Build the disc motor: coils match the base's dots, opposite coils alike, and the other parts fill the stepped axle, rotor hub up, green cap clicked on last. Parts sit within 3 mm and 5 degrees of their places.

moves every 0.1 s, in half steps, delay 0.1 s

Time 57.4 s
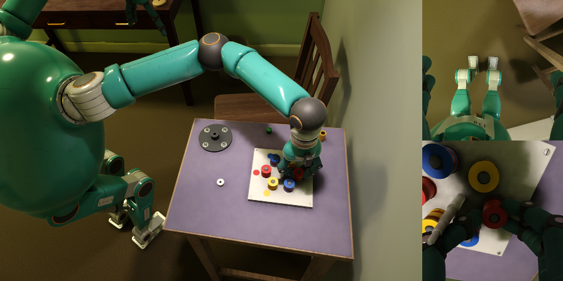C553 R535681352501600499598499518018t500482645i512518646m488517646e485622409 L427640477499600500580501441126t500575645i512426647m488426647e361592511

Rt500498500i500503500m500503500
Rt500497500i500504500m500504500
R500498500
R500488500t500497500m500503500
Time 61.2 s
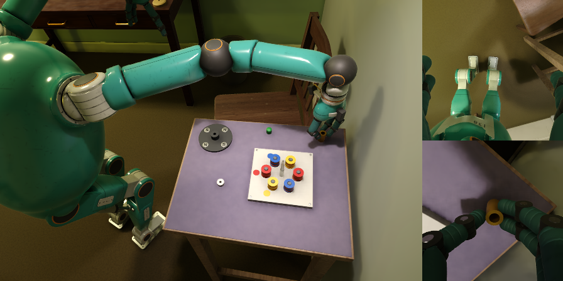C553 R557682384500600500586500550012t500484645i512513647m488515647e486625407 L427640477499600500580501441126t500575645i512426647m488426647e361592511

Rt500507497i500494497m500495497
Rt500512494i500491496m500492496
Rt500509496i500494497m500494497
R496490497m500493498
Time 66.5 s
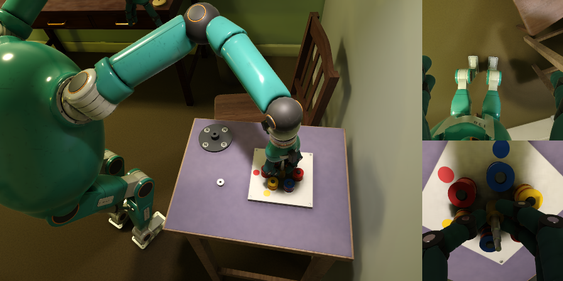C553 R524679354504600503587495549010t500485645i512511646m488514646e481603412 L426640477499600500580501441126t500575645i512426647m488426647e361592511

Rt500497500i500503500m500503500
R500498500i500503500
R500488500i500504500
R500472500
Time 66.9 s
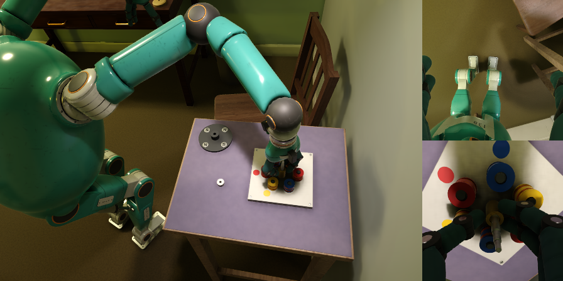C553 R524679354504600503587495549016t500482645i512514646m488517646e481603412 L427640477499600500580501441126t500575645i512426647m488426647e361592511

R500450500t500499500
R498434501
R489434510
R478444519
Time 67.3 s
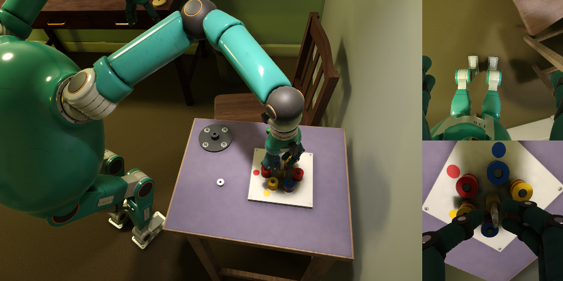C553 R524671354504600503587495549019t500481645i512517646m488518647e479599413 L427640477499600500580501441126t500575645i512426647m488426647e361592511

R456464537
R435484554499498503500
R423496566
R419500568e440486578
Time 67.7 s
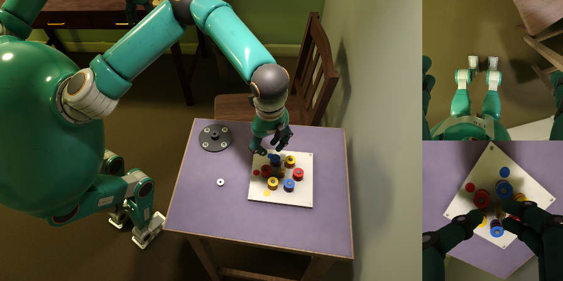C553 R517661360504600503587495549019t500481645i512517646m488518647e472594422 L427640477499600500580501441126t500575645i512426647m488426647e361592511

R419500568499500503500e433488577
R419500568497500504500e429496574
R419506568e425504571
R419516568500500504500e425508565
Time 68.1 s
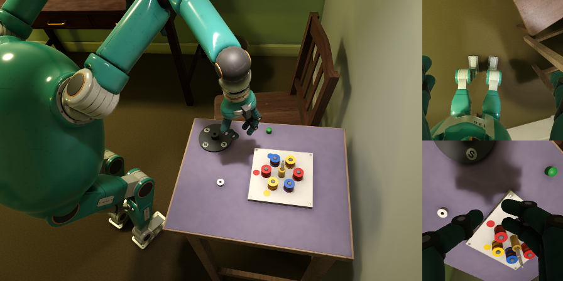C553 R497661376503600501586497550019t500481645i512517646m488518647e458592439 L426640477499600500580501441126t500575645i512426647m488426647e361592511

R424534563500500504500
R435552554
R456566537499500503500
R476566520e487520515
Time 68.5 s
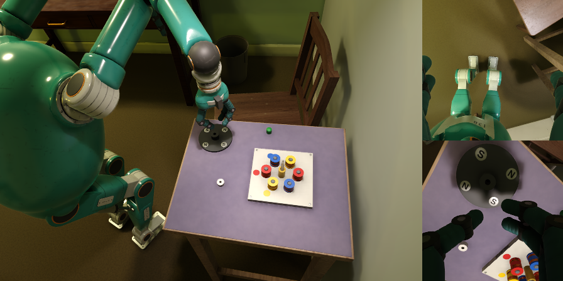C553 R481668389501600501586498550019t500481645i512517646m488518647e443597452 L426640477499600500580501441126t500575645i512426647m488426647e361592511

R492552506e504510503
R498532501e510508497
R500516500
hold
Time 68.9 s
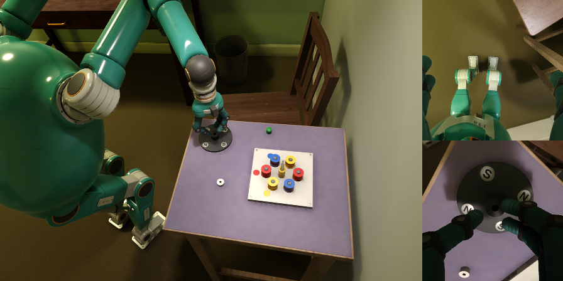C553 R477679392501600500586499550019t500481645i512517646m488518647e442601454 L427640477499600500580501440126t500575645i512426647m488426647e361592511

hold
hold
R503500501t500494500i500506500m500506500
R504504500
R502510499t500495500
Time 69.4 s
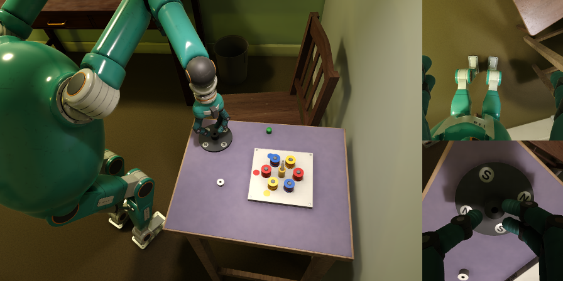C553 R478680392501600500586499550024t500479645i512520646m488520647e442601454 L427640477499600500580501441126t500575645i512426647m488426647e361592511

R500516500
R500520500
R500518500
R500510500
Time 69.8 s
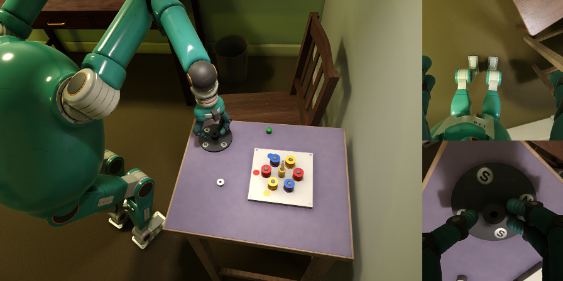C553 R478683392500600500586499550031t500475645i512523646m488523647e443604455 L426640477499600500580500441126t500575645i512426647m488426647e361592511

R500504500
hold
hold
R500502500t500504500i500496500m500496500
R500502500498500501500m500495500
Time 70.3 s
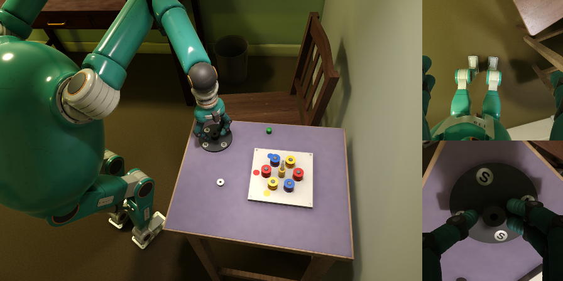C553 R478684392500600500586499550031t500475645i512523646m488523647e444605455 L427640477499600500580501441126t500575645i512426647m488426647e361592511

R498502501t500505500i500495500m500495500
Rt500504500i500495500m500495500
Rt500504500i500495500m500495500
Rt500504500i500495500m500495500
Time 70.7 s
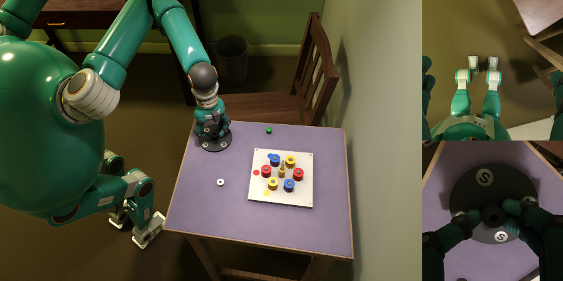C553 R478685392500600500586500550021t500480645i512518646m488518647e443605455 L427640477499600500580501441126t500575645i512426647m488426647e361592511

Rt500501500i500499500m500499500
Rt500507497i500496498m500495498
R502500499t500513495i500491497m500490496
R504494498t500518492i500487495m500486494
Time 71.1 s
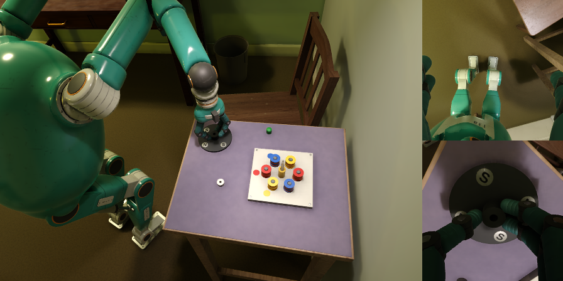C553 R478685392500600500586500550018t500481645i512517646m488517647e443605455 L427640477499600500580501441126t500575645i512426647m488426647e361592511

R506482495m500487495
R520464482i500487495m500487495
R537450467t500516494
R556436455e545460456
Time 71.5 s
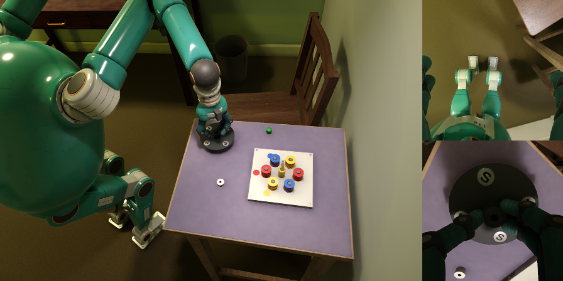C553 R481679389500600500586500550016t500483645i512516646m488516646e445603454 L426640477499600500580500441126t500575645i512426647m488426647e361592511

R567428446
R569430440
R569436440
R570452442
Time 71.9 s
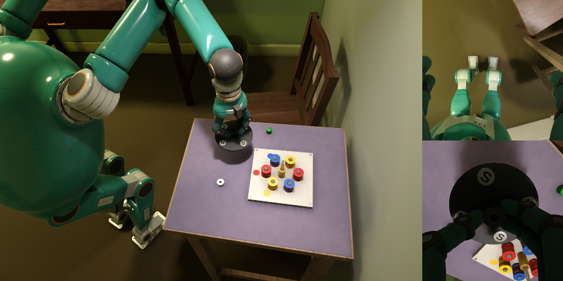C553 R493666379500600500586500550016t500483645i512516646m488516646e456596443 L427640477499600500580500441126t500575645i512426647m488426647e361592511

R572470441e554488432
R571486439
R569494440501500497500
R568500443
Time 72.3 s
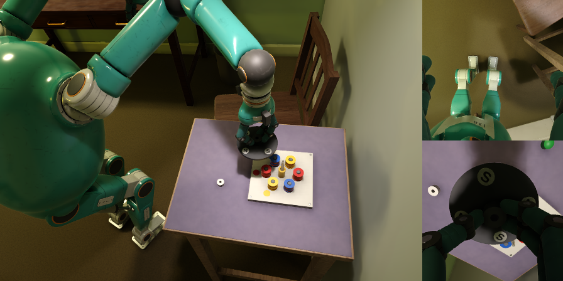C553 R510659365499600500587501550016t500483645i512516646m488516646e468593429 L427640477499600500580500441126t500575645i512426647m488426647e361592511

R565502446
R551502458
R534502473
R516504488
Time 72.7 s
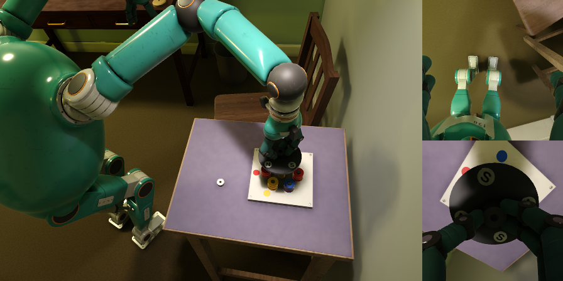C553 R523659355500600500587500550016t500483645i512516646m488516646e477596415 L427640477499600500580500441126t500575645i512426647m488426647e361592511

R505504496
hold
hold
R500498500
hold
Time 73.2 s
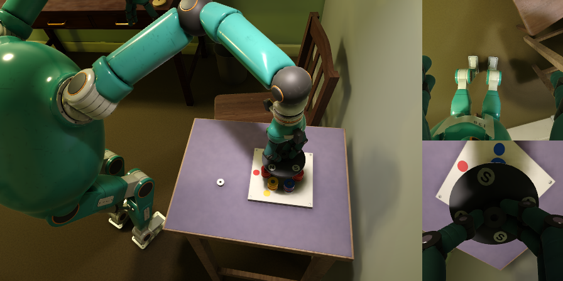C553 R524660354500600500586500550016t500483645i512516646m488516646e478597412 L427640477499600500580501441126t500575645i512426647m488426647e361592511

R500500500
R500504500502500499500
R500508500
R500512500503500501500
R500516500
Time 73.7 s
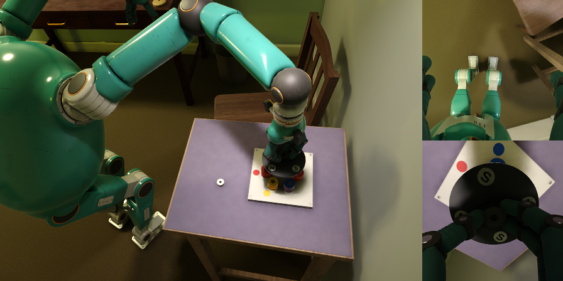C553 R524661354501600501586499550016t500483645i512516646m488516646e478597412 L427640477499600500580501441126t500575645i512426647m488426647e361592511

R500518500
R500520500
R500522500e502502499
R500522500
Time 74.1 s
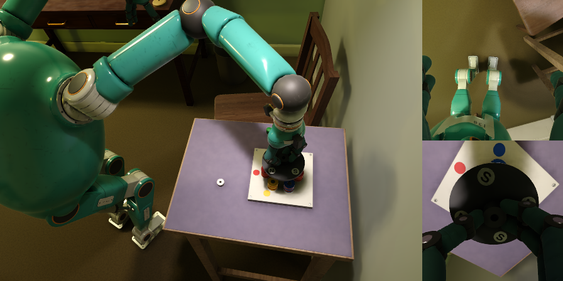C553 R524665354500600502586499550016t500483645i512516646m488516646e479599412 L427640477499600500580501441126t500575645i512426647m488426647e361592511

R500520500
R500520500
R500516500
R500514500
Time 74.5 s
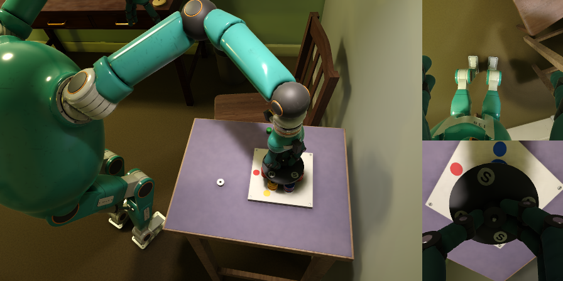C553 R524670354500600502586499550016t500483645i512516646m488516646e480600412 L427641477499600500580501441126t500575645i512426647m488426647e361592511

R500512500
R500510500
hold
hold
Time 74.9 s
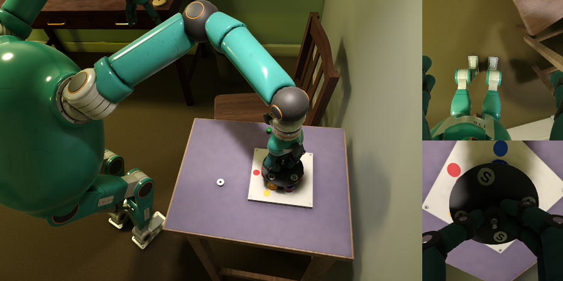C553 R524672354500600502586499550016t500483645i512516646m488516646e480601412 L427640477499600500580501441126t500575645i512426647m488426647e361592511

hold
R500502500t500508497i500493498m500493498
Rt500499500i500499500m500499500
Rt500499500i500502500m500502500
Rt500498500i500503500m500503500
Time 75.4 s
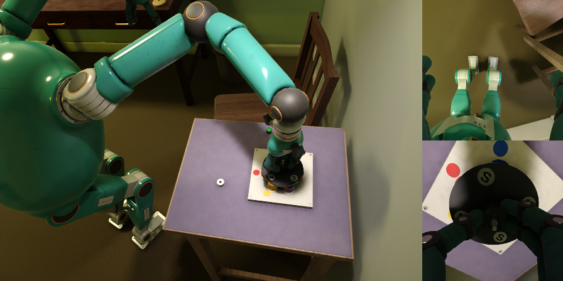C553 R524673354500600502586499550017t500483645i512516646m488516646e480601412 L427640477499600500580501441126t500575645i512426647m488426647e361592511

Rt500497500i500504500m500504500
R500498500
R500486500
R500470500i500502500
R496454500t500499500m500501500
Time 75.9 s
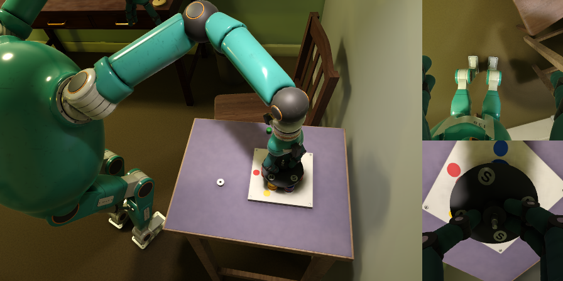C553 R524672354500600502586499550025t500478645i512521647m488521647e480601412 L427640477499600500580501441126t500575645i512426647m488426647e361592511

R488446499
R462458500
R435478498
R412492496498500501500e474474533
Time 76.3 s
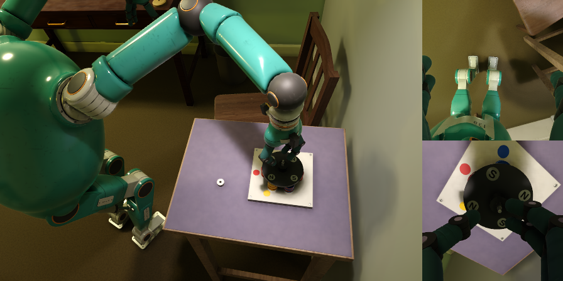C553 R522663354500600501586499550027t500477645i512522647m488522647e478596413 L427640477499600500580501441126t500575645i512426647m488426647e361592511

R400500495
R394512496498500501500
R394526496
R403548496
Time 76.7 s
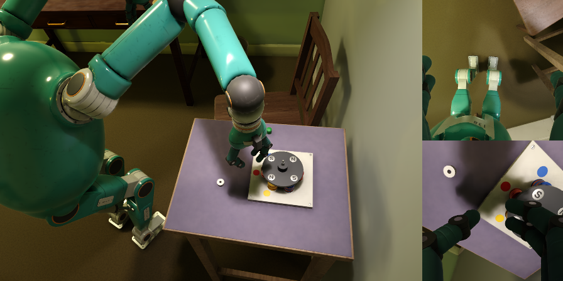C553 R500662352501600501587499550027t500477645i512522647m488522647e472591420 L426640477499600500580501441126t500575645i512426647m488426647e361592511

R416566496498500501500
R445572497e510514493
R472568498e515514484
R490554498
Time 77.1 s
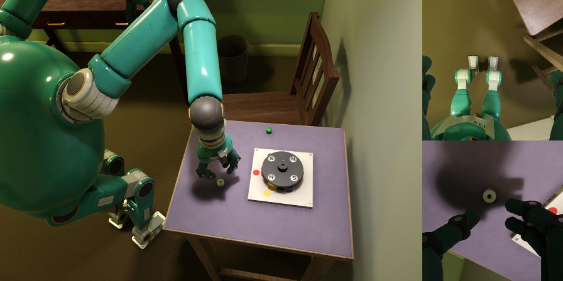C553 R482675352501600500586499550027t500477645i512522647m488522647e472593422 L426640477499600500580501441126t500575645i512426647m488426647e361592511

R498534501
R501514502
R500504500
hold
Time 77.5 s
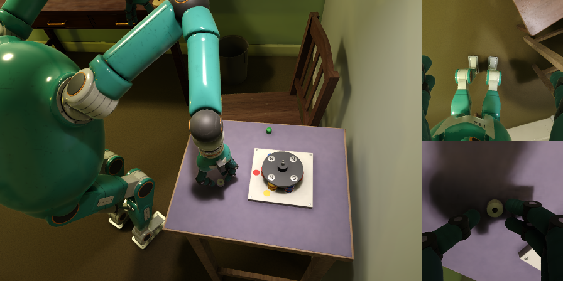C553 R481683352501600500586499550027t500477645i512522647m488522647e474595420 L427640477499600500580501441126t500575645i512426647m488426647e361592511

hold
R502508499
R503516501501502502500
R503518501
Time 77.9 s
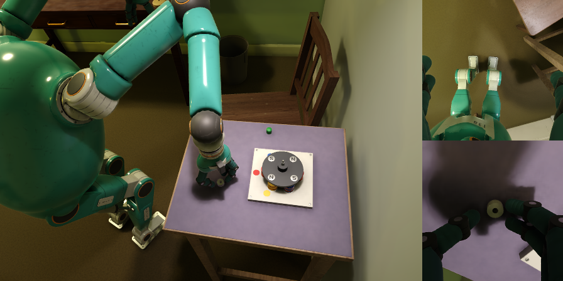C553 R481684351500600500587500550027t500477645i512522647m488522647e474595419 L426640477499600500580500441126t500575645i512426647m488426647e361592511

R502514499
R500508500
hold
hold
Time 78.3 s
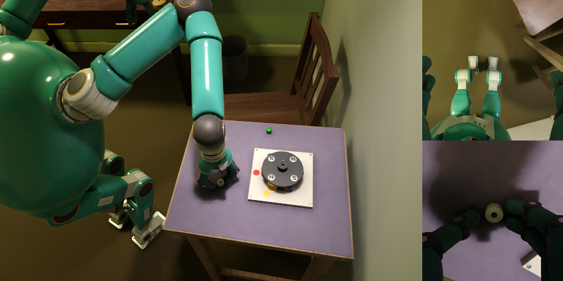C553 R482687351500600500587500549027t500477645i512522647m488522647e476597418 L427640477499600500580501441126t500575645i512426647m488426647e361592511

hold
R500502500500498500500t500505500i500495500m500494500
R498504501
Rt500505500i500495500
Rt500505500i500495500m500494500
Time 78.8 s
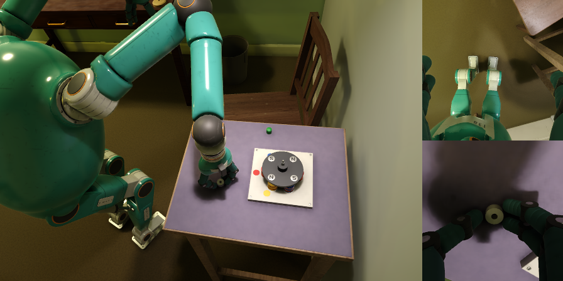C553 R481687352500600500586500550020t500481645i512518647m488518647e476597418 L427640477499600500580501441126t500575645i512426647m488426647e361592511

Rt500505500i500495500m500494500
Rt500505500i500495500
Rt500499500i500494500m500499500
R499502498500500500500t500503499i500498499m500497499
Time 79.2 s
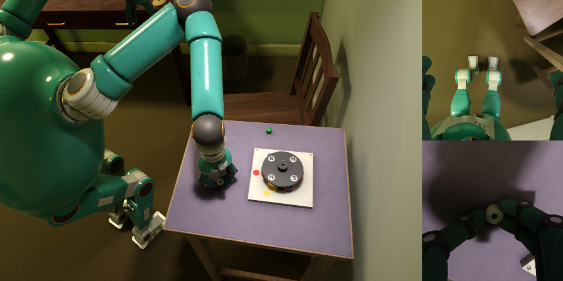C553 R481687352500600500586500550013t500484646i512514647m488515647e476597419 L426640477499600500580500441126t500575645i512426647m488426647e361592511

Rt500507497i500496498m500493498
Rt500512495i500495497m500491496
R502500499t500512495i500493497m500491496
R504492500i500492497m500491497
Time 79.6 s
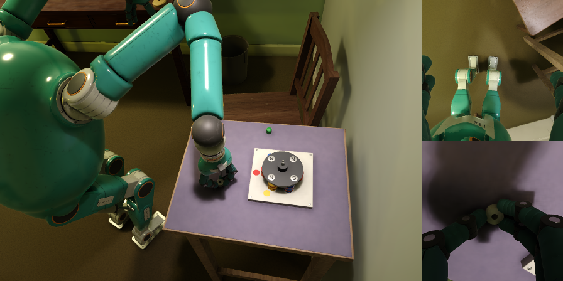C553 R481687351500600500586500550010t500486645i512513646m488513647e476597418 L427640477499600500580501441126t500575645i512426647m488426647e361592511

R512480501
R535460503
R560442505
R581428503
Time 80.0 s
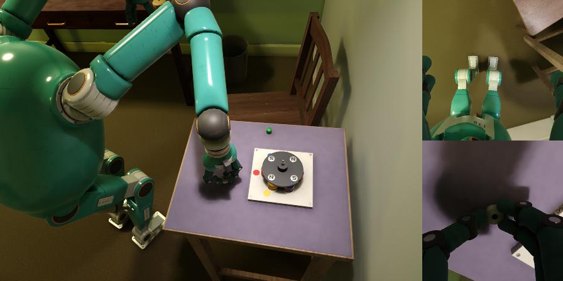C553 R487681352500600500586500550009t500486645i512513646m488513647e475596420 L426640477499600500580501441126t500575645i512426647m488426647e361592511

R593424504
R597430504
R597442504
R595462503e515502471
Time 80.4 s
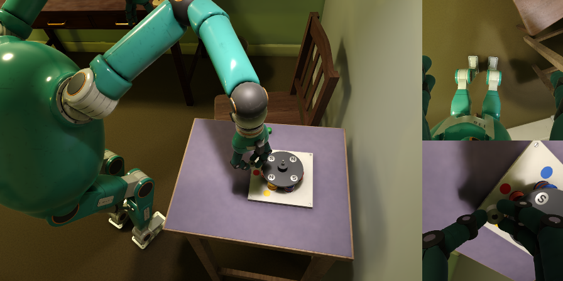C553 R504667353500600500586500550009t500486645i512513646m488513647e474595420 L427640477499600500580500441126t500575645i512426647m488426647e361592511

R588480504e518506467
R566494504e513508476
R538504502
R516506501
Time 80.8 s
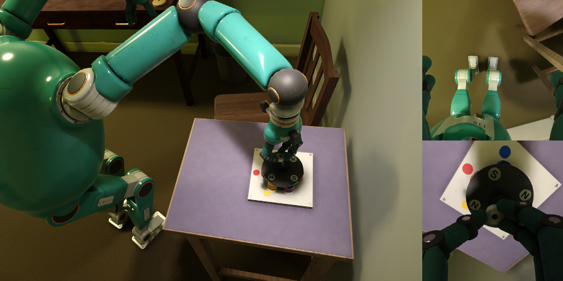C553 R523661354499600500586501550009t500486645i512513646m488513647e478596413 L427641477499600500580500441126t500575645i512426647m488426647e361592511

R504504500
R502502499499500498500
hold
hold
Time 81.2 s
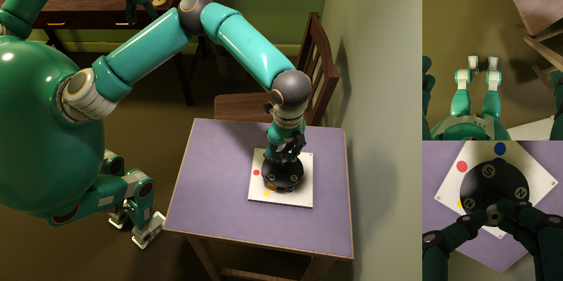C553 R524662354500600500587500550009t500486645i512513646m488513647e478597412 L426640477499600500580500441126t500575645i512426647m488426647e361592511

hold
R498500501500500496500
R498502501501500493500
R498504501501500493500
R498508501501500493500
